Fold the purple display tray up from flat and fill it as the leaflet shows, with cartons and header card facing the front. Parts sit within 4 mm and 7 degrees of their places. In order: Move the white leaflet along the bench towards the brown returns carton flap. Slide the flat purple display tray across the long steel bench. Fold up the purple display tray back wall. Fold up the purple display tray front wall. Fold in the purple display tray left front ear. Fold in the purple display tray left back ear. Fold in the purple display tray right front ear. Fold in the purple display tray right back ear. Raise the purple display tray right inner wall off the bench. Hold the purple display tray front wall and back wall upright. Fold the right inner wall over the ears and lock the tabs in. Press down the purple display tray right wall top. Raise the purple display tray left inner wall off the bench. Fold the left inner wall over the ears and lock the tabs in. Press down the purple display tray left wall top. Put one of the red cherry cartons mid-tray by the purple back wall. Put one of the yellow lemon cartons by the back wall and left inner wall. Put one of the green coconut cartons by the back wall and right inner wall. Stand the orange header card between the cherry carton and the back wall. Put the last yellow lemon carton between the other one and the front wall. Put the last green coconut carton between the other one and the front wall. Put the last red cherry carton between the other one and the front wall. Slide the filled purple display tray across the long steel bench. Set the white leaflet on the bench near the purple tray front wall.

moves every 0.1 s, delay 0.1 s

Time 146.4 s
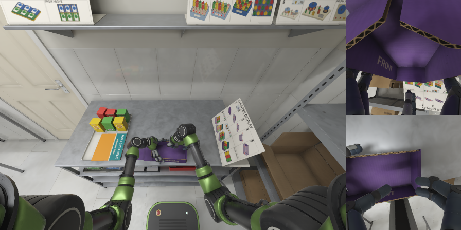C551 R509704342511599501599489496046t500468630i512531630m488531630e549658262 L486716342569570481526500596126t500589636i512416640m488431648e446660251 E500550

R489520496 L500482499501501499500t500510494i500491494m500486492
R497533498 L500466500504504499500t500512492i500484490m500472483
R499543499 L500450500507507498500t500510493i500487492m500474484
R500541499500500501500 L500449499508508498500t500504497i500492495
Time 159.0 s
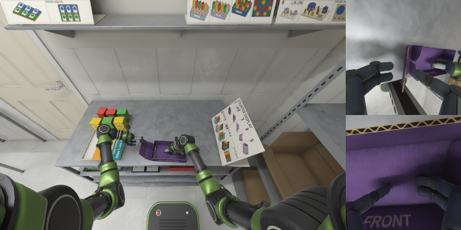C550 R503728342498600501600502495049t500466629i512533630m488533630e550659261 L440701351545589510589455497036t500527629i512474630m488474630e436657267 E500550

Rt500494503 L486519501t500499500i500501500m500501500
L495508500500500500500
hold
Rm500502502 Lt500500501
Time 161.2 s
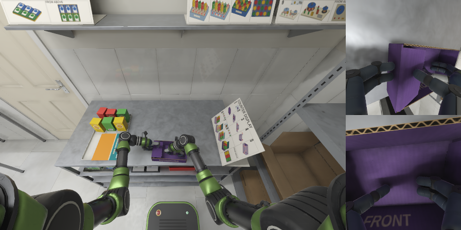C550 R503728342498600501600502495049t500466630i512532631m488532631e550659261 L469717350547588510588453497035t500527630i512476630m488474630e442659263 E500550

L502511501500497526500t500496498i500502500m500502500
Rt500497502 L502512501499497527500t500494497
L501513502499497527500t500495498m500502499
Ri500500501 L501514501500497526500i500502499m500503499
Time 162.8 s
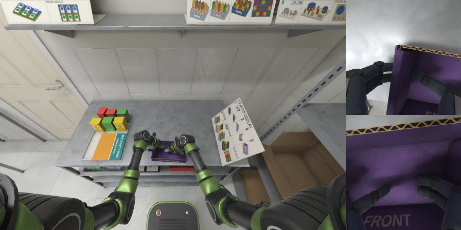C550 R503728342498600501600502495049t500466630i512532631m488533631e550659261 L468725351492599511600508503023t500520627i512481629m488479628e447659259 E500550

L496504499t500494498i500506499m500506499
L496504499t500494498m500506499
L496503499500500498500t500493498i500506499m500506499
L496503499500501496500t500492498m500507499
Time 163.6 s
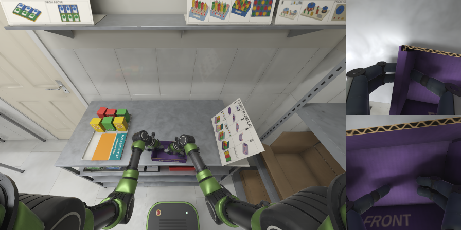C550 R503728342498600501600502495049t500466630i512532631m488532631e550659261 L466726351495599511600504503019t500520628i512485628m488483628e446659259 E500550

L496503499499500495500t500488494m500506498
Lt500487494
Lt500487493i500506498m500507498
Lt500486493
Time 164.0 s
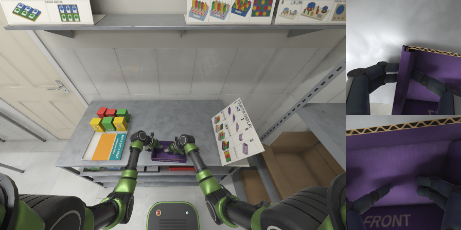C550 R503728342498600501600502495049t500466629i512532630m488532630e550659261 L466726351500599511600500503018t500520628i512486628m488484628e446659259 E500550

Rt500501501 Lt500486492
Rt500501502 Lt500484491i500508497m500509497
Lt500485492i500508497m500509497
Rt500501502m500499501 Li500508498m500509498
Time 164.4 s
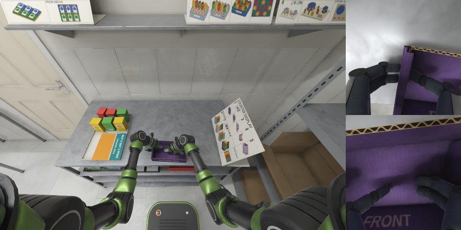C550 R503728342498600500600502495049t500466629i512532631m488532630e550659261 L466726351500599510600500503009t500514626i512488627m488487627e446659259 E500550

Rt500501502 Lt500491497i500508499m500509498
L502501499t500495498i500504499m500505499
L505501499t500499499i500500499m500500499
L506503499t500501499i500498499m500498499
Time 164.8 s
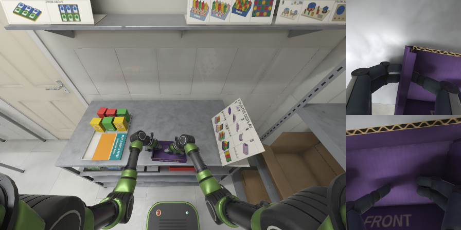C550 R503728342498600501600502496048t500467630i512533631m488532631e550659261 L466726351500599510600500503005t500511626i512490627m488488628e446659259 E500550

L506504499t500503499i500497499m500497499
L504505500t500503500i500498500m500498500
Ri500499500 L503507500t500503500i500499500
Rt500499502 L502507500
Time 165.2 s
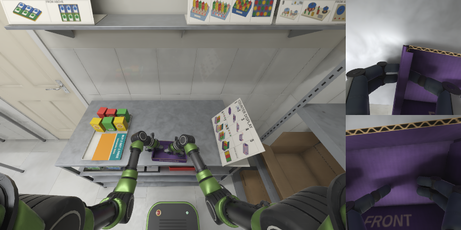C550 R503728342498600501600502496048t500468630i512533631m488532631e550659261 L467727351500599510600499503012t500514625i512485627m488483627e447659259 E500550

Ri500498501
hold
hold
hold
L501501500t500500504i500496504m500496504
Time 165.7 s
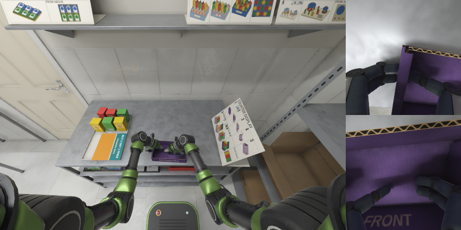C550 R503728342498600501600502496047t500467630i512532631m488532630e550659261 L467728351500599510600499503014t500515625i512484627m488483627e447659260 E500550

Rt500499502
L500501500t500499503
Lt500497501
Lt500496501
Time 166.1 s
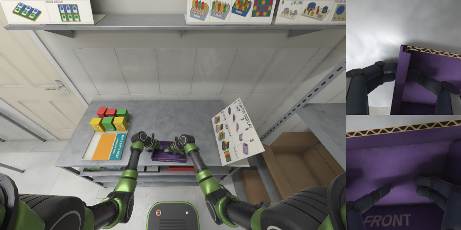C550 R503728342498600501600502496047t500467630i512531631m488531630e550659261 L467728351500599510600499503017t500515629i512481630m488479631e446659260 E500550

Lt500496501
Ri500500501m500501502 Lt500496501
Lt500495500
Lt500495500
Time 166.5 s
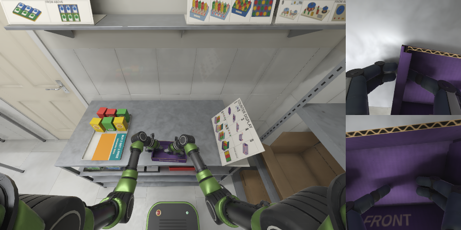C550 R503728342498600501600502496047t500467630i512531631m488531631e550659261 L467728351501599510600499503013t500510629i512481631m488479631e446659260 E500550

Rm500501501 Lt500499499i500502499m500502499
Ri500501500 Lt500495496i500506498m500506498
Rm500502501 Lt500490491i500511495m500511495
Lt500486488i500512494m500513494
Lt500488490m500511495
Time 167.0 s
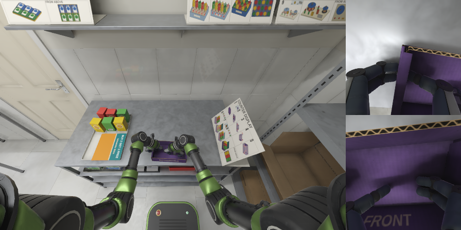C550 R503728342498600501600502496047t500467629i512532630m488532630e550659261 L467728350500599510600499503005t500506627i512484629m488483629e446659259 E500550

Lt500487491i500511495m500511495
Ri500500501 L499499500
Rm500502502 L498499500
L497499500501500497500
L496498500500501493500
Rt500498502 L496498500500501487500
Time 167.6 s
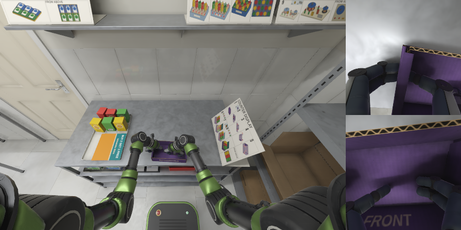C550 R503728342498600501600502496047t500467629i512532630m488532630e550659261 L467728350501599511600498503004t500506627i512485629m488484629e446659259 E500550

Ri500501501 L496497500500502482500
Rt500499502 L496497500501502479500
Rm500503502 L497497500501502481500
L497497500501501487500t500485488i500510495m500510495
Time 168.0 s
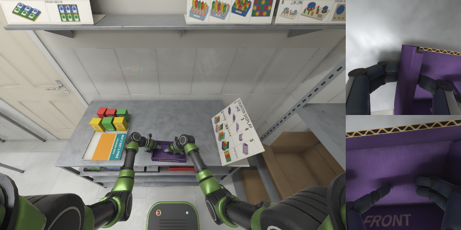C550 R503728342498600501600502496047t500467629i512531630m488531630e550659261 L466728350519598511598481500005t500507629i512486629m488484629e445659260 E500550

hold
L498498500500500496500
Rm500504502
Lt500483486
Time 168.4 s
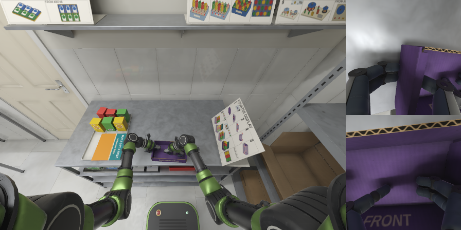C550 R503728342498600501600502496048t500467629i512531630m488531630e550659261 L467728350527596511596473499006t500508630i512486629m488484629e444659261 E500550

Ri500502502
L498498500500499500500t500484487i500509495m500509496
L498498500500499505500t500487490i500507497m500506498
L498498500500498511500t500488491i500505497m500505498
Rm500505503 L498498500500498516500t500490492i500504498m500504499
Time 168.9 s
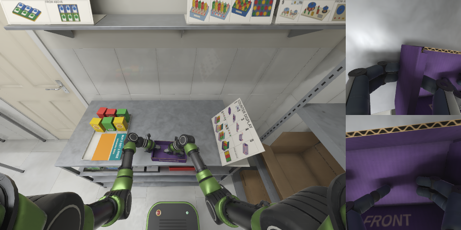C550 R503728342498600501600502496048t500467629i512532630m488531630e550659261 L467728350524597510597476500006t500508630i512485630m488484630e444659261 E500550

Ri500503502 L498499500500498519500m500503499
L498499501500498520500t500491493i500503499
L498499501500498520500t500492494i500502499m500502499
L497501501500497518500
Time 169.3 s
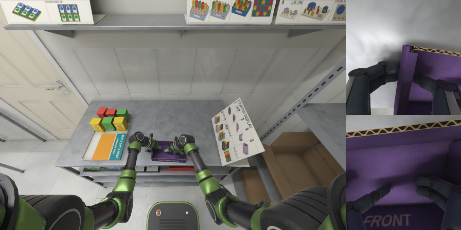C550 R503728342498600501600502496048t500467629i512531631m488531631e550659261 L466728350504599510600496502005t500507629i512486630m488484630e445659259 E500550

L497502500500498516500t500493495
L497503500500498511500
Rm500506502 Lm500501499
Li500501499
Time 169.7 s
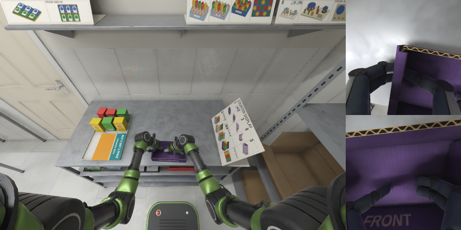C550 R503728342498600501600502496048t500467630i512531631m488531631e550659261 L466728351487599510599512504005t500507628i512486630m488484630e447659259 E500550

Lt500494497
Ri500504501 Li500502499m500502499
hold
L497500500t500497498i500501499m500501499
Ri500504502 L497497500t500499500i500501500m500501500
L496490500500500502500t500501500i500498500m500499500
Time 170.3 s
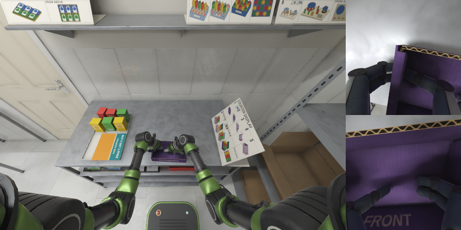C550 R503728342498600501600502496048t500467629i512532630m488532630e550659261 L466728351486599510599513504006t500507628i512485630m488484630e447659259 E500550

Ri500503502m500505503 L496480499500499506500t500502500i500497500m500497500
Rt500499502 L497470499500499510500t500502498i500495500m500495500
L498463498499498513500t500508498i500492500m500492500
L497460498499498514500t500510498i500495500m500495500
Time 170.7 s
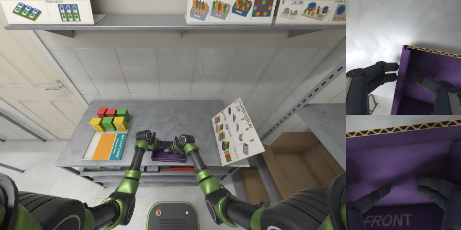C550 R503728342498600501600502496048t500467630i512533631m488533631e550659261 L465722350480597510598520505015t500513629i512482630m488480630e448659259 E500550

L495458498499498516500t500511500i500499501m500499501
L493463499499499516500t500505501i500501501m500502501
L490475500499499514500t500501501
Rt500498502i500502501 L490491501
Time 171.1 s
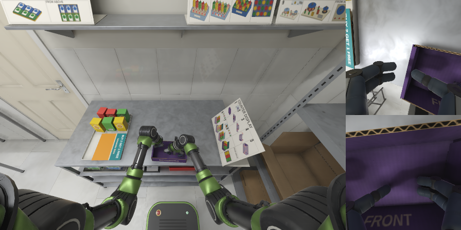C550 R503728342499600501600501496048t500467630i512533631m488533631e550659261 L463710350464593509593536506028t500524629i512479630m488478631e449659260 E500550

L493505500500499505500
L497515500
L499521500
R503507497i500501501 L500520500
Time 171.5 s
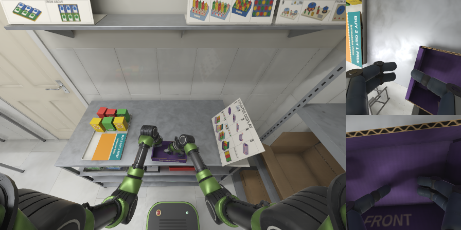C550 R503728342499600501600501496048t500467630i512533631m488533631e550659261 L460710350458591509591541507025t500521628i512479631m488479631e450659260 E500550

R503500497m500504502 L499517499
R503485497 L497509499t500506506
R502463498 L496496499t500509508
R500442499t500501500i500499500 L496485499t500511510
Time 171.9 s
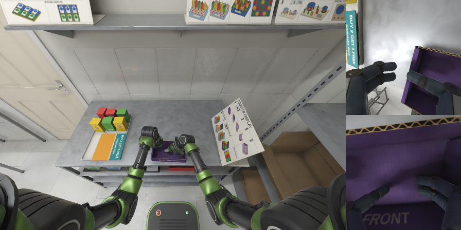C550 R503726342499600500600501495051t500465631i512533632m488534632e550659261 L460712350459591509591541507018t500514623i512479631m488479631e449659260 E500550

R501431499t500501498i500499499m500501500 L497476498t500513509
R501437498 L499475498t500511506
R501457498t500501499m500498499 L501480498t500502500
R501477498m500497498 L501488499t500496497
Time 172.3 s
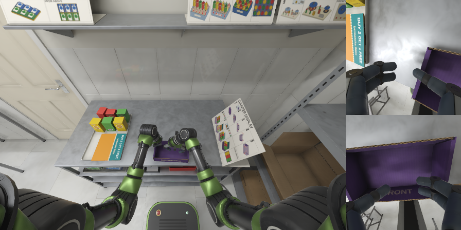C551 R504707341499600500600501495050t500466630i512532631m488535633e551659259 L460706349458591508591541507031t500528633i512479631m488479631e450659259 E500550

hold
Lt500496498
Lt500498499
hold
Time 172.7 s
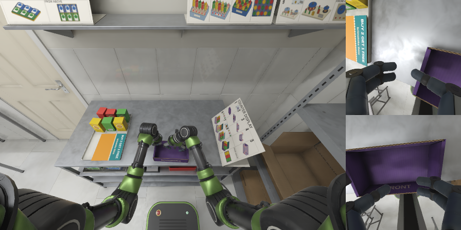C551 R504703341500600500600500495048t500467630i512532631m488533631e550659259 L460704349458590508591541507027t500523630i512479631m488479631e450659260 E500550

hold
hold
hold
L500499497
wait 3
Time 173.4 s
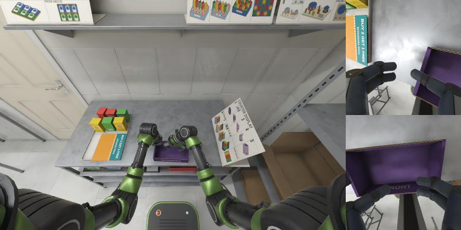C551 R504703341500600500600500495048t500467630i512532631m488533631e550659259 L460704349458590508591541507026t500522630i512479631m488479631e449659259 E500550

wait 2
Lt500505505i500495505m500495505
Lt500521514i500479514m500480514
Lt500540517i500461517m500461517
Lt500545510i500456510m500456510
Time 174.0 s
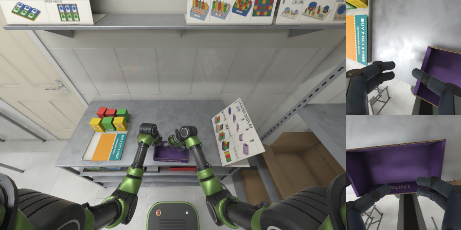C551 R504703341500600500600500495048t500467630i512532631m488533631e550659259 L460704349458590508591541507039t500529636i512473637m488472637e449659259 E500550

Lt500531502i500471503m500471502
Lt500516498i500484499m500484498
Li500493498m500493498
Li500496499
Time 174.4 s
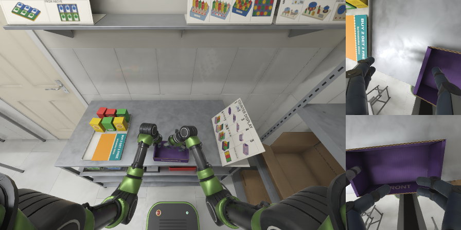C551 R504703341500600500600500495048t500467630i512532631m488533631e550659259 L460704349458590508591541507126t500573646i512430648m488430648e449659259 E500550

R502499500501501500500 L499498499500499500500t500497500i500502500m500502500
R514493508505505499500 L485489502504492498500t500488500i500511500m500512500
R530486518510511498500 L469478506509482496500m500512500
R546479528514516497500 L452467509515473494500t500490499i500510499m500510499
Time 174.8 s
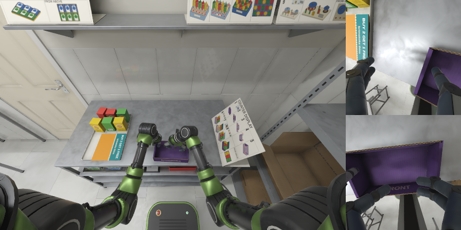C551 R506702342500600502600500493048t500467630i512532631m488533631e551659259 L458702349459591508591540511116t500567646i512434648m488435647e449659259 E500550

R557475534517519496500 L441461511517468493500t500490499i500510499m500510499
R562473537518520495500 L435459512518465492500t500489500i500511500m500511500
R564472538519520494500 L432459513518464492500t500488500i500512500m500512500
R564472539518520493500 L429465513516463492500t500488500i500512500m500512500
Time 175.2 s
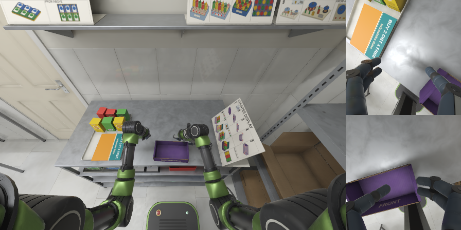C551 R523695354506598519596500473048t500467630i512532631m488533631e553660256 L440691353463592511583528548090t500555645i512447647m488448646e446660256 E500550

R564473539517520492500 L426472514514463492500t500494500i500504500m500505500
R564473539516519492500 L423481514512464492500t500498500i500501500m500502500
R563472539516518492500 L422488515510464492500t500496500i500503500m500504500
R557474535514516492500 L421494515508465491500t500486499i500511500m500511500
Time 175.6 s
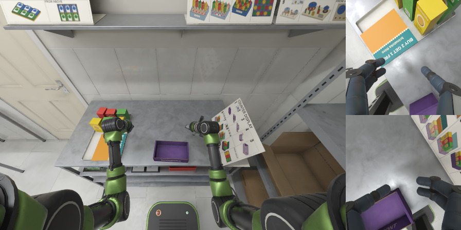C551 R543686367518592534588500453048t500467630i512532631m488533631e555660256 L417682358468594511559511580075t500547645i512454647m488455646e443659258 E500550

R548478530511513493500 L420497515507466491500t500498500i500501500m500502500
R532486520507509495500 L420500514506468490500i500501500
R517492510504505497500 L419502514505469490500i500498500
L420506514504469489500t500502500i500499500
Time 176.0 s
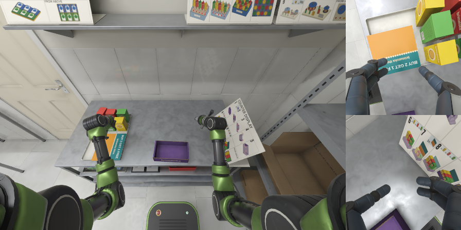C551 R558680376529587541581500441048t500467630i512532631m488533631e556659261 L392682362475597507526500596067t500543645i512458647m488459647e436657266 E500550

L420509514503470488500
R500499499 L421512514501470487500
L422514514500472486500
L430514512499475487500
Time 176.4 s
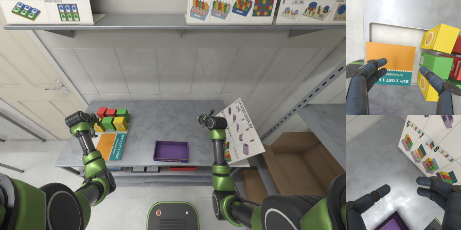C551 R559679376531586541580500441048t500467630i512532631m488533631e556659261 L367685367487599503493496600069t500544645i512458647m488458646e424652276 E500550

L441512509498479488500
L461508505498486492500
hold
hold
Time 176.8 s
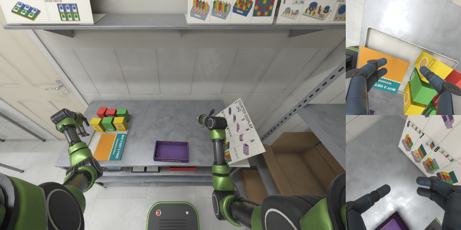C551 R559679376531586541580500441048t500467630i512532631m488533631e557659261 L349689370500600500471500596069t500544645i512458647m488458646e410642286 E500550

hold
hold
hold
hold
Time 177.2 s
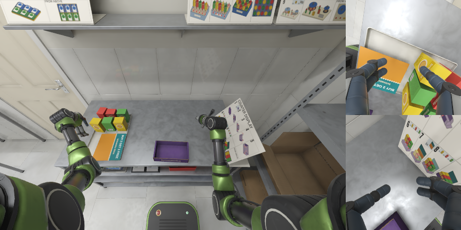C551 R559679376531586541580500441048t500467630i512532631m488533631e556659261 L348689370500600500470500595069t500544645i512458647m488458646e409640287 E500550

hold
L501499500
hold
L502498500
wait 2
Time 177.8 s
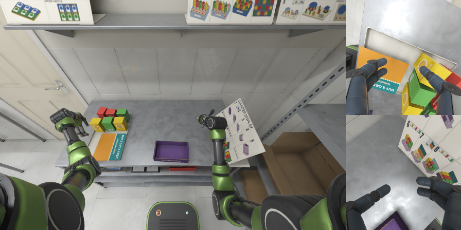C551 R559679376531586541580500441048t500467630i512532631m488533631e556659261 L348689370500600499470500595069t500543645i512458647m488458646e409640287 E500550

hold
hold
B502506491
B507516475
B513528456
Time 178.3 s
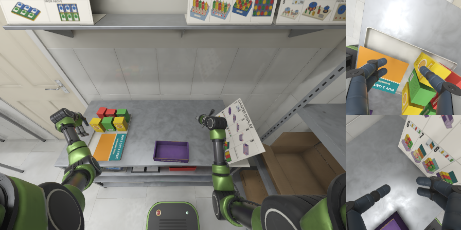C551 R558679377531586541580500441048t500467630i512532631m488533631e556659261 L348689370500600500470500595069t500543645i512458647m488458646e408640287 E500550

B517537443
B519542436
B519542436
B517536444
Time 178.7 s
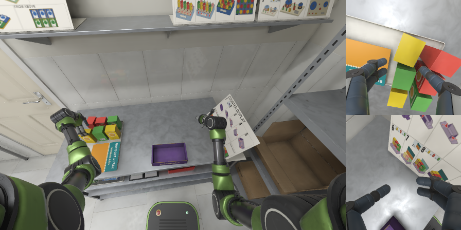C551 R558680377531586541580500441048t500467630i512532631m488533631e556659262 L348689371500600500470500595069t500544645i512458647m488458646e408640288 E500550

B512527457
B506515476
hold
hold
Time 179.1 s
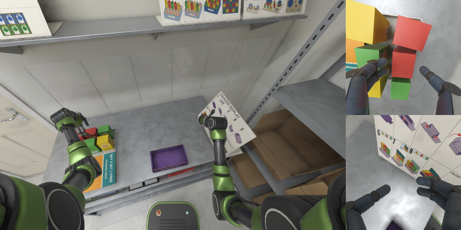C551 R560680376531586541580499440048t500467630i512532631m488533631e559659259 L350689370500600499470501595069t500544645i512458647m488458646e411641286 E500550

hold
hold
hold
hold
